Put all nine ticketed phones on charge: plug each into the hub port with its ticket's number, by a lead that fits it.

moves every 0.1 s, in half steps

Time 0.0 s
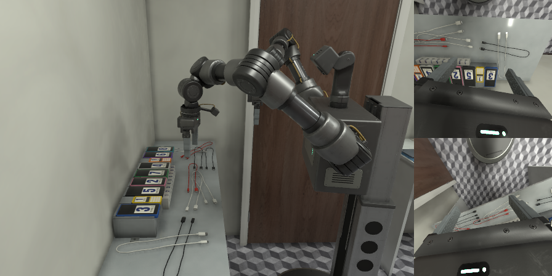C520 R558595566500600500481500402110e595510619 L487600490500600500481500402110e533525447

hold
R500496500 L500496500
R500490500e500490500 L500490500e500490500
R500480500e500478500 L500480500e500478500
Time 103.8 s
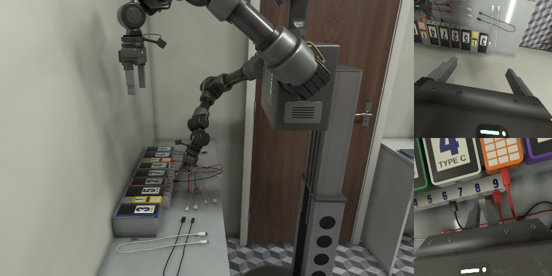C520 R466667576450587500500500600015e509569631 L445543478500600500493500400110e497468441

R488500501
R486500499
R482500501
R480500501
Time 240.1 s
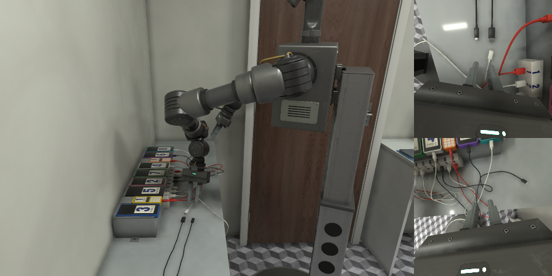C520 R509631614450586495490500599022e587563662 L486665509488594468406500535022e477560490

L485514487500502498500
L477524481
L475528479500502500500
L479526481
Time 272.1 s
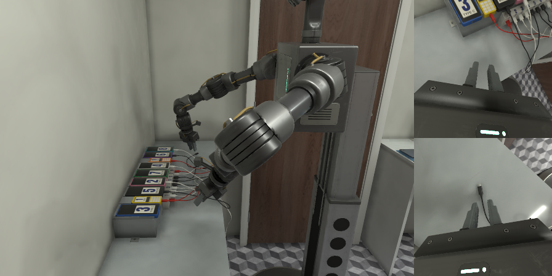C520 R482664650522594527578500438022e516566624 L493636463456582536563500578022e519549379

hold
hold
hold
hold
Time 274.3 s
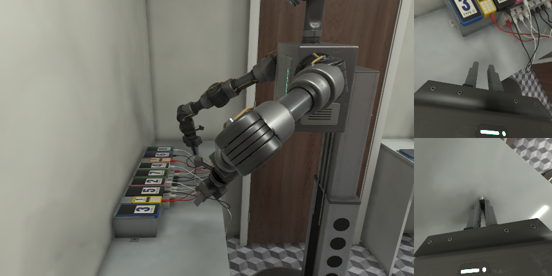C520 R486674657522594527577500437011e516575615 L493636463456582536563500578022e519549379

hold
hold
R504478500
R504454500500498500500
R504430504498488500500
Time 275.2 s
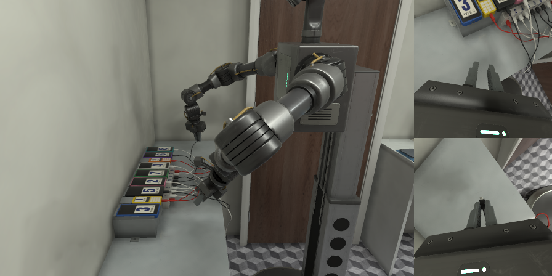C520 R491649657514594532591500460011e528553645 L493636463456582536563500578022e519549378

R532418463500446498500e536412552
R531438437500442498500e523434531
R528466413500444498500e496452504
R523486397500448498500
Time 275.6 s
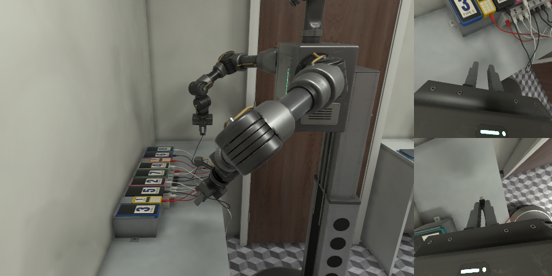C520 R497638642500594535600500500011e533538652 L494636464456582536563500578022e519549378

R515498389498450498500
R509504388498450498500
R501508386500450500500
R493508388500450500500e435500431
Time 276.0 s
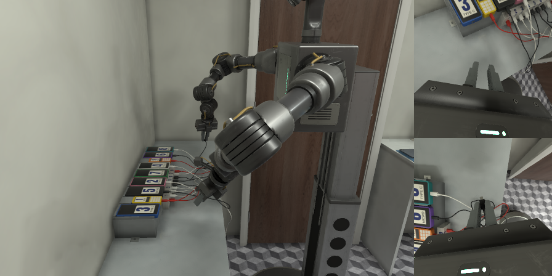C520 R498639619488594533593500536011e525539645 L493636464456582536563500578022e519549379

R485510385500450500500e429492425
R477510387500450500500e438502421
R475514387500450498500e447516424
R473514389498450500500e455514424
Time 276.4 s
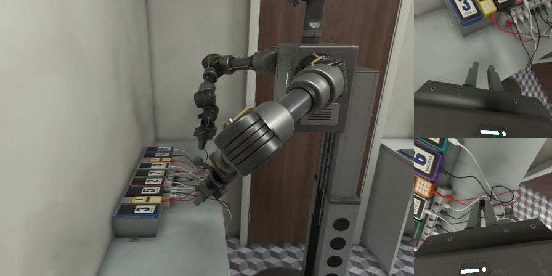C520 R493641595477594526574499567011e511540628 L493636463456582536563500578022e519549378

R475514391498452500500e461516426
R473514391500452500500
R465516390500450500500
R457520394498450500500e484530445
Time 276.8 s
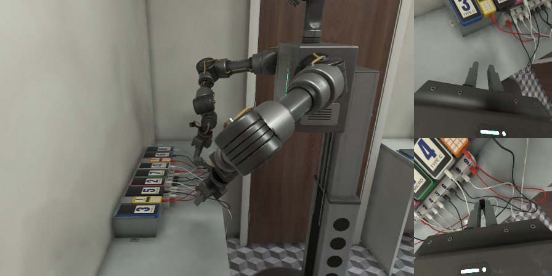C520 R487645572470594517545499589011e504544612 L493636463456582536563500578022e519549379

R449522400498450500500e488526453
R444526409498452502500e490522454
R440528421498454502500e492518458
R439530439500458500500e493514468
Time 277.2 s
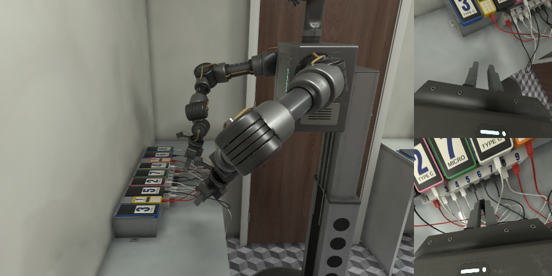C520 R475651553466594505513499599011e501549601 L493636463456582536563500578022e519549379

R438524465500468500500e497508482
R440516489498480502500e498502492
R452508502498490502500e500502498
R468502505
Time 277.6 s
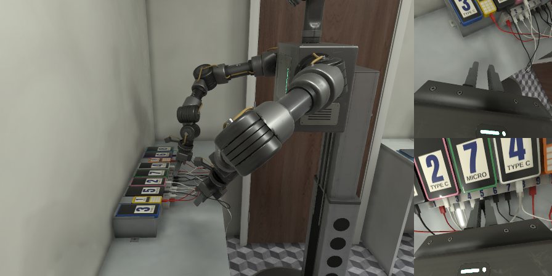C520 R463654550466594500499500600011e500550598 L493636463456582536563500578022e519549378

R484498501
hold
hold
hold
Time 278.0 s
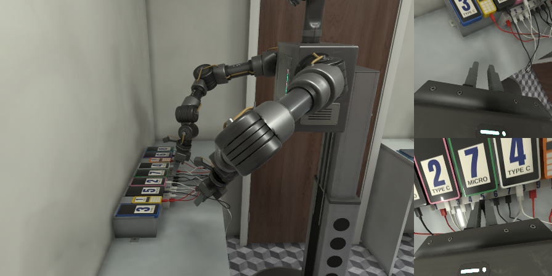C520 R462653550465594500499500600011e500550598 L493636463456582536563500578022e519549378

hold
hold
hold
hold
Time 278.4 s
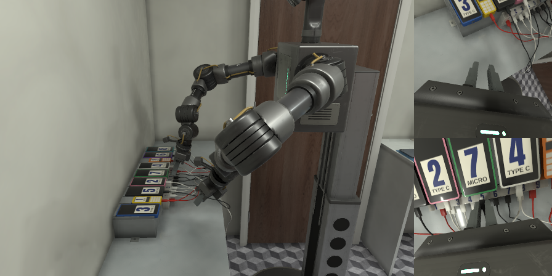C520 R462654550465594500499500600011e500550598 L493636463456582536563500578022e519549378

hold
hold
R498500500
R494502500
R492502500
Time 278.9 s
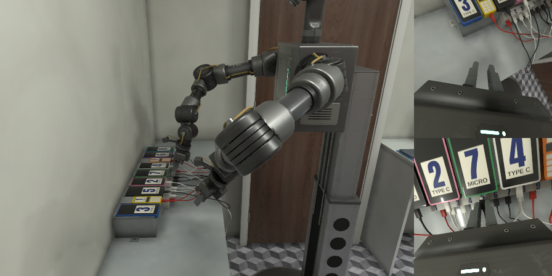C520 R461654550465594500499500600011e500550597 L493636463456582536563500578022e519549378

R490500500
R488500499
R482498501
R478498501
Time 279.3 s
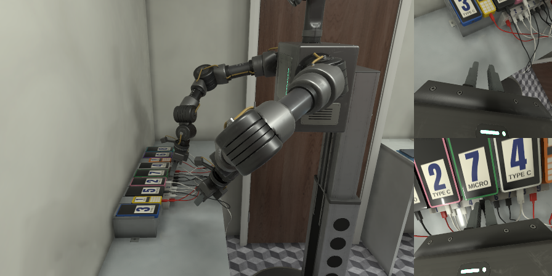C520 R460654550467594500499500600011e500550596 L494636463455582536563500578022e519549379

R472498501
hold
hold
R490500502
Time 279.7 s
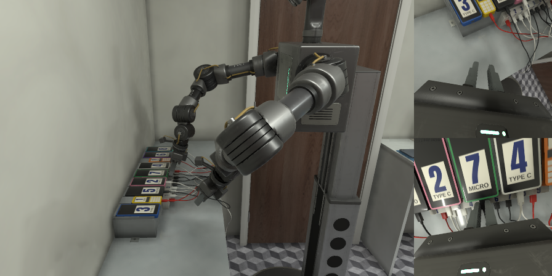C520 R459654550468595500499500600011e500550596 L494636463455582536563500578022e519549379

R498500502
R500498502
hold
hold
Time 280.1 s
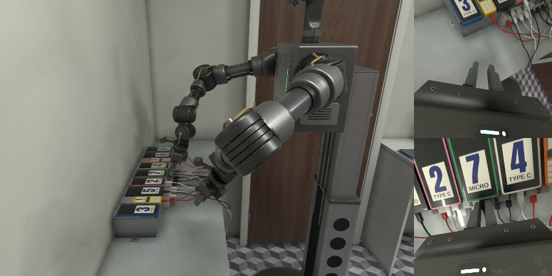C520 R459654550466594500499500600011e500550597 L493636463456582536563500578022e519549378

hold
R498500500500502502511 L523506513504508504528
R500496500 L549514526510514508500
R510474500500498502500 L574522537513520513500
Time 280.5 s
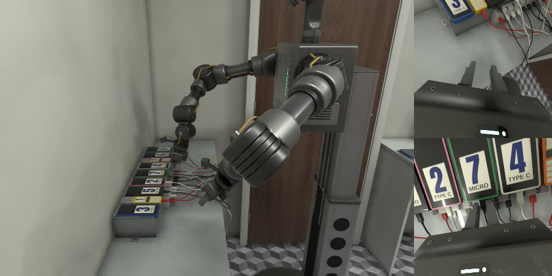C520 R459653550465594500500500600022e500550597 L500638467455579542568499573040e523555377

R526450501500494500500 L588524544517526517500
R543434514500484502500 L596524546519528519500
R555430531500472504500e511438571 L596524546519528519500e568580501
R560434551500464506500 L592530552519526517500e551574514
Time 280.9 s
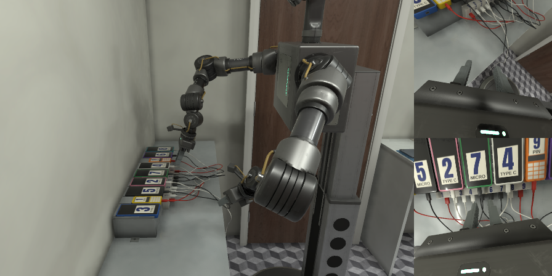C520 R468639554463593495485500599022e501540606 L520644477457567561582500558050e538573375

R561438563500464504500 L585540558521524515500e543574524
R563442569498464504500 L571556559519520513500e530576537
R561442567498464504500 L553570560518516511500
R563442569498464504500 L535580562516510507500
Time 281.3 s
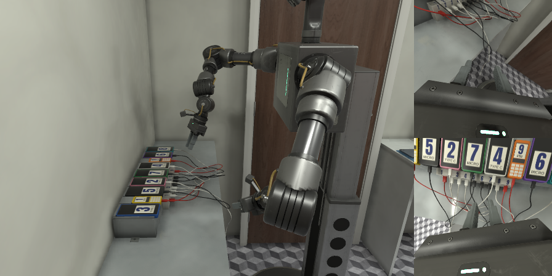C520 R481626568463591484460499591022e512530629 L533657489461554575589500546050e544588382

R563442569498464504500 L523586559514506507500
R561444565498464504500 L514582555510504504500
R557448561496466504500 L512578553508504504500
R550454552496472502500 L508568544508502504500
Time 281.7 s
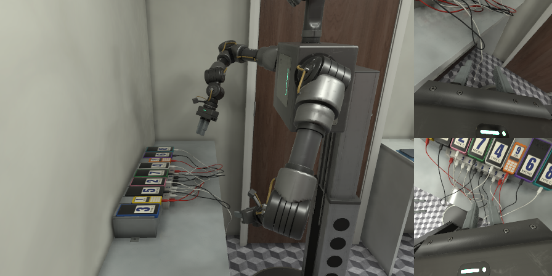C520 R494615582465590473438500579022e532524652 L536674501461546580590500543050e548603397

R540464542498478502500 L508556534508502502500
R531472531500482502500 L507544526506502502500e508528544
R521480523500486500500 L503532518
R509488512 L502518510
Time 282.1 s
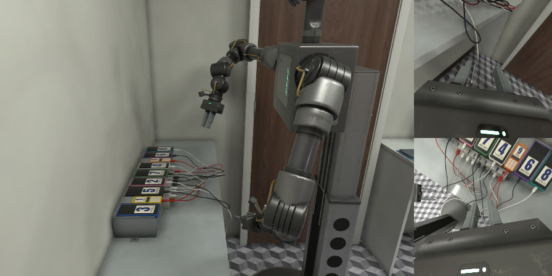C520 R500609588468589468429499571022e547522661 L537682506461542582590500543050e550609406

hold
L500500500500500500500
hold
hold
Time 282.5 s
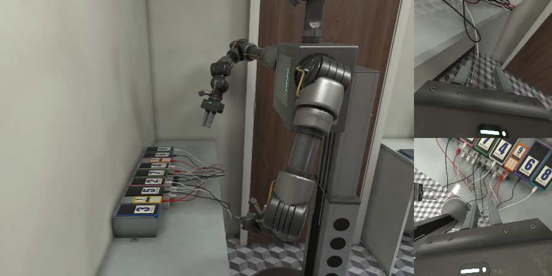C520 R500609588468589468429500571022e548522661 L537682506461542582590500543050e551610407

hold
R500506500e502502500 L500506500e500506500
R500518500e502514500 L500518500e500518500
R500532500e502528500 L500530500e500532500
R500542500e502540500 L500542500e500542502
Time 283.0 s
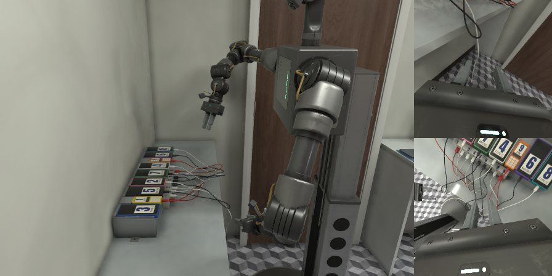C520 R500613588468589468429500571022e548525661 L537686506461542582590500543050e551614407

R500550500e500548500 L500552500e504546504
R500550500e500548500 L500550500e504546504
R500544500e502544500 L500544500e500542502
R500542500e502542500 L500540500e500542500
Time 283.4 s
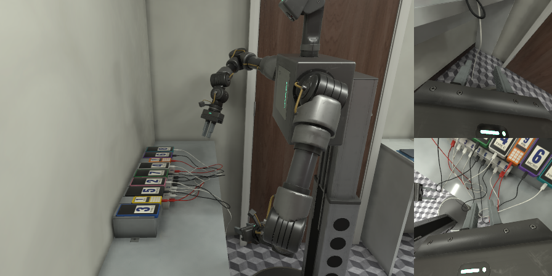C520 R500623588468589468429500571022e548535661 L537697506461542582590500543050e551623408

R500542500e502542500 L500542500e500542500
R500544500e502542500 L500542500e500542500
R500542500e502540500 L500542500e500542500
R500542500e502542500 L500542500e500542500
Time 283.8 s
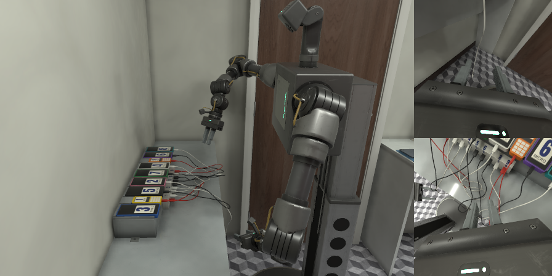C520 R500632588468589468429500571022e548544661 L537706507461542582590500543050e551632408

R500540500e502540500 L500540500e500542500
R500542500e502540500 L500540500e500542500
R500542500e502542500 L500542500e500542500
R500540500e502542500 L500542498e500542500
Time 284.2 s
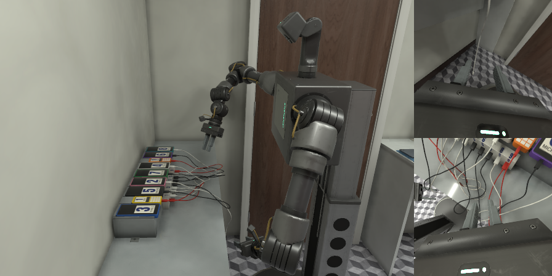C520 R500641588468589468429500571022e547553661 L537715507461542582590500543050e551641408

R500538500e502540500 L500540500e500540498
R500534500e502536500 L500534500e498538496
R500526498e504530500 L500526500e494534494
R500514498 L500514500e496520494
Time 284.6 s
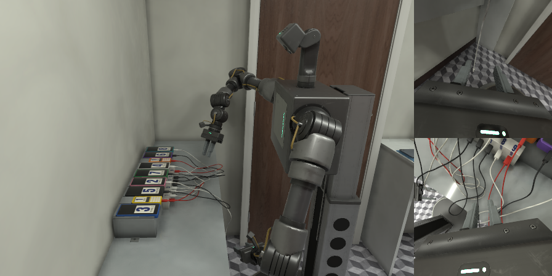C520 R500648588468589468429500571022e548561661 L537722507461542582590500543050e551649407

L500504500e498506498
hold
hold
hold
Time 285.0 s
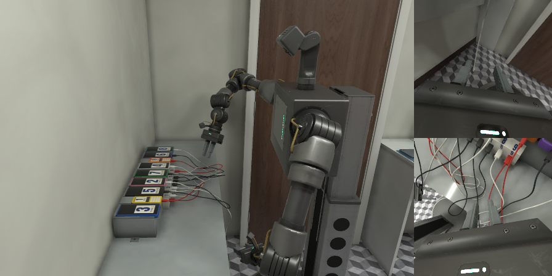C520 R500649588468589468429500571022e548562661 L537722506461542582590500543050e551650407

L487518515500498500486
L472536533500494500500
L458552550500492500500
L449560560500490500500
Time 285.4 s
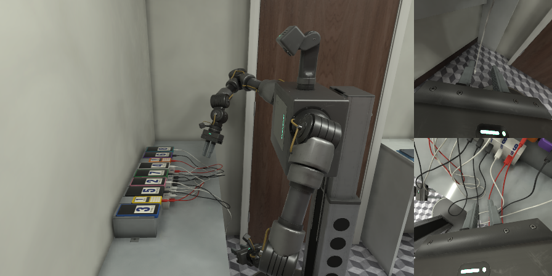C520 R500649588468589468429500571022e548562661 L532729513459542581589500546036e552654415

L451558562500490500500
L457552558498492500500
L464540550
L470530543
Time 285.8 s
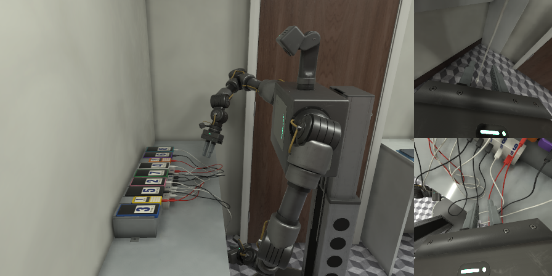C520 R500649588468589468429500571022e548562661 L523740525455542579587500550036e554660434

L478520533
L487512523
L493508512
hold
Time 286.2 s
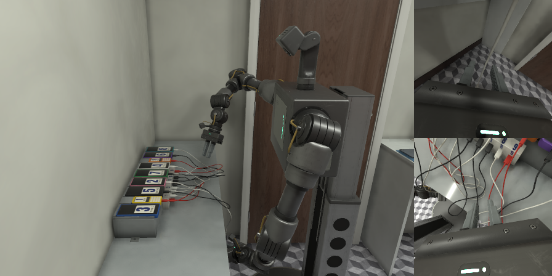C520 R500649588468589468429500571022e548562661 L519743531455542578587500550036e555661442

hold
hold
L498502502500500500464
L496502506
hold
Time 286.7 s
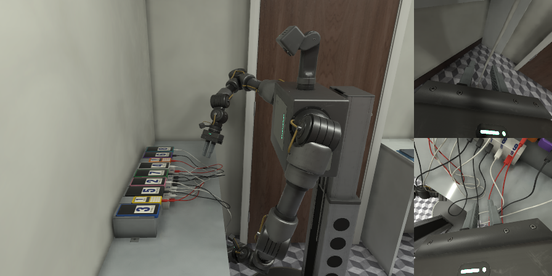C520 R500649588468589468429500571022e548562661 L519743531455542578587500550029e555661443

hold
hold
hold
hold
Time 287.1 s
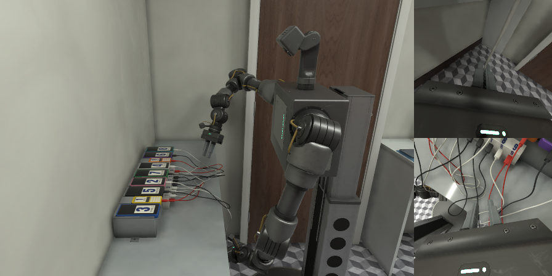C520 R500649588468589468429500571022e548562661 L519743531455542578587500550003e555661443

hold
L519494485
L538486466
L554476448
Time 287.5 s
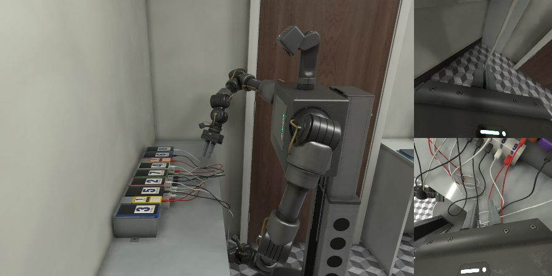C520 R500649588468589468429500571022e548562661 L524741527455543578587500550003e555661438

L563468439
L559458431
L547450426498502498500
L534442423
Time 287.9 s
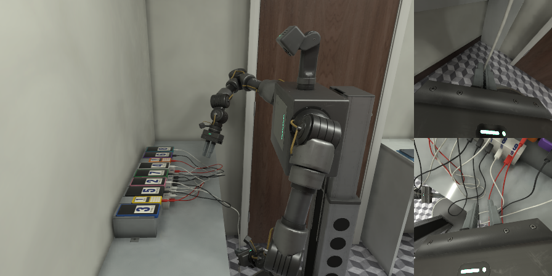C520 R500649588468589468429500571022e548562661 L535732512455544578587500550003e556657419

L525440425498504498500e480458409
L519444433498504498500
L515452443498504498500
L512460455498502500500
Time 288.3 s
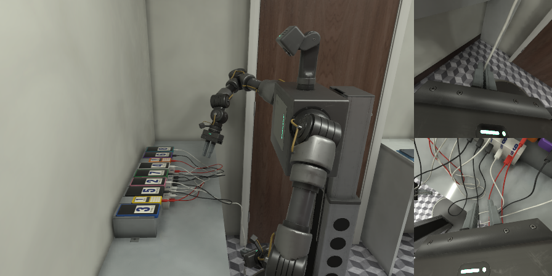C520 R500649588468589468429500571022e548562661 L539721498458547578588500548003e553648402

L512470464498502500500
L507484480
L500494492
hold
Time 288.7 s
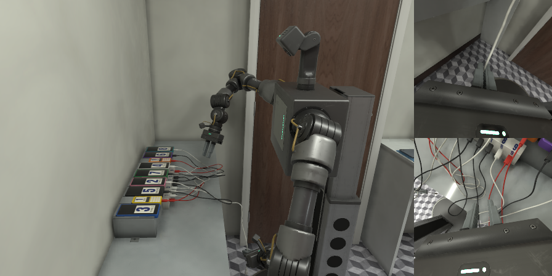C520 R500649588468589468429500571022e548562661 L540718494458547578588500547003e553645396

hold
hold
hold
hold
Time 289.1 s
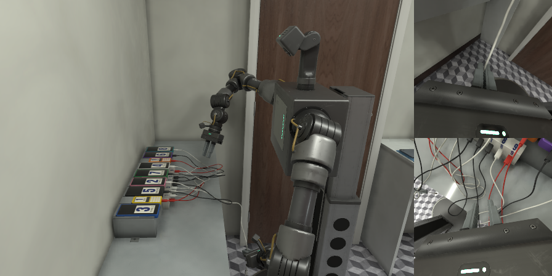C520 R500649588468589468429500571022e548562661 L540718494458547578588500547003e553645396

hold
hold
hold
R500494500 L500496500
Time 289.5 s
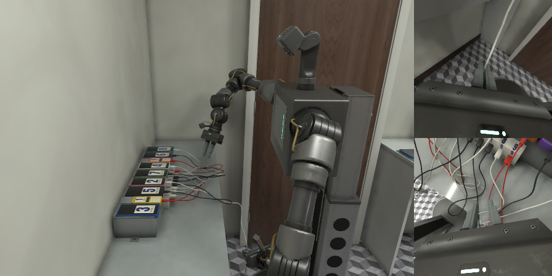C520 R500649588468589468429500571022e548562661 L540718494458547578588500547003e553645396

R500484500e504484502 L500484500e498484502
R502472500e502470502 L500472500e498470504
R502460500e502458500 L500460500e500460502
R502450500e504454500 L502450500e500456496
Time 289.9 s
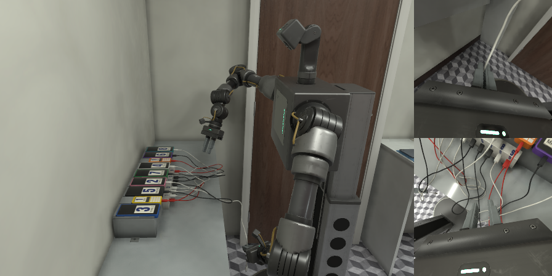C520 R500642588468589468429500571022e548556661 L540711495458547578588500547003e553639396

R500446500e504452502 L502446500e498454494
R500456500e502456500 L500456500e500458500
R498458500e500458500 L500458500e500458500
R498456500e500456500 L500456500e500456500
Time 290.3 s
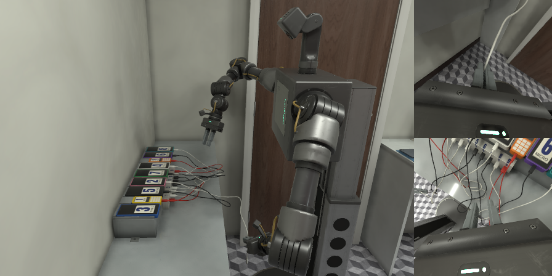C520 R500632588468589468429500571022e548547661 L540700495458547578588500547003e553630396

R500456500e502456500 L500458500e500456500
R500458500e502456500 L500458500e500458500
R500462500e500460500 L500460500e500460502
R500460500e502460500 L500460500e500458500
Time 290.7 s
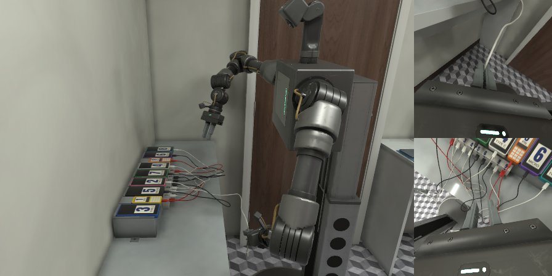C520 R500623588468589468429500571022e548538661 L540692495458547578588500547003e552621396

R500458500e502458500 L500458500e502458500
R500458500e502456500 L500458500e500458500
R500460500e500458500 L500460500e500460500
R500460498e500460500 L500460500e500460502
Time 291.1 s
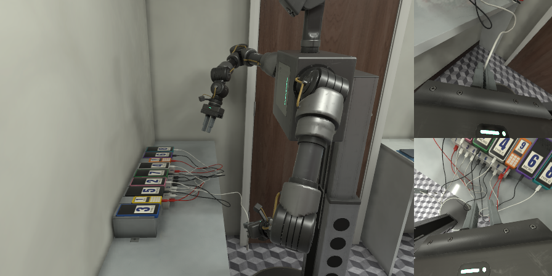C520 R500614588468589468429500571022e548529661 L540683495458547578588500547003e552612396

R500464498e500462500 L500464498e502460502
R500470500e500464500 L500472500e502464506
R500482500e500476500 L500482500e502476506
Re502492500
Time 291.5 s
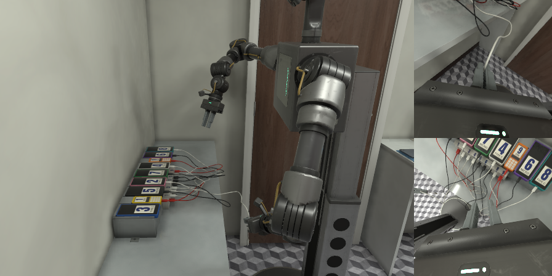C520 R500609588468589468429500571022e548522661 L540678494458547578588500547003e553605397

hold
hold
hold
hold
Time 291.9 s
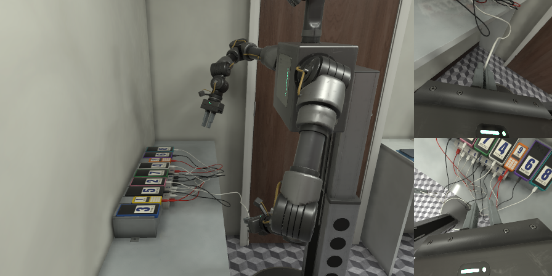C520 R500609588468589468429500571022e548522661 L540678494458547578588500547003e553605397

hold
hold
hold
L497478486494500496500
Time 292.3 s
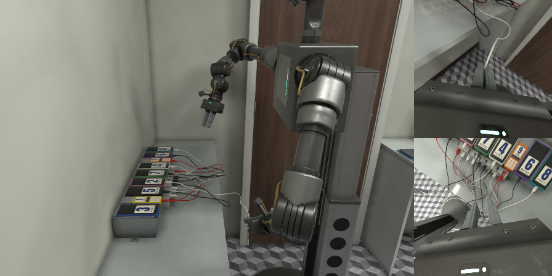C520 R500609588468589468429500571022e548522661 L540677494458547578588500547003e553605397

L493456470486502493500
L488438457482504491500
L486432451480504489500
L486428447479504487500
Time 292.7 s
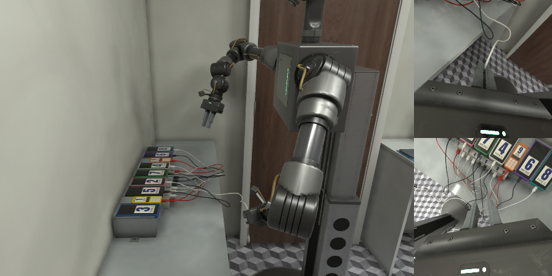C520 R500609588468589468429500571022e548522661 L537664485464561571589500546003e547593385

L486426447476504489500
L482428449476504489500e466414450
L478430447477504487500
L468440445477506487500e470404459
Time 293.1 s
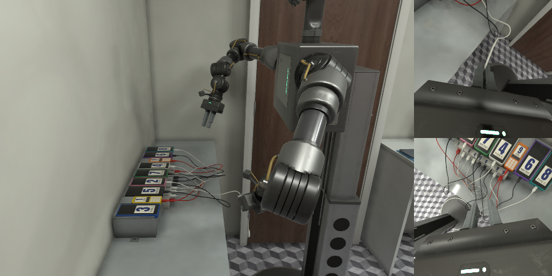C520 R500609588468589468429500571022e548522661 L533649474472575560590500543003e541575374

L457450440475508487500
L445466437473508487500
L433478435471508487500
R500500502 L427490437470508489500
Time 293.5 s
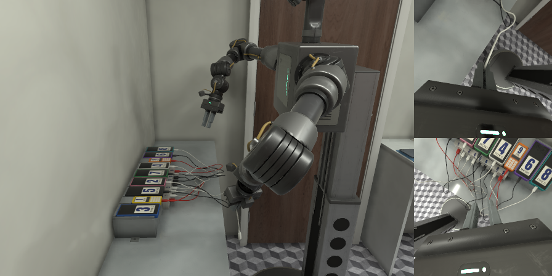C520 R500609588468589468429500571022e548522661 L521642461481587546593500537003e532555370

L423496438470508489500
L423498440472510489500
L421500440472510489500
L420508444472508491500
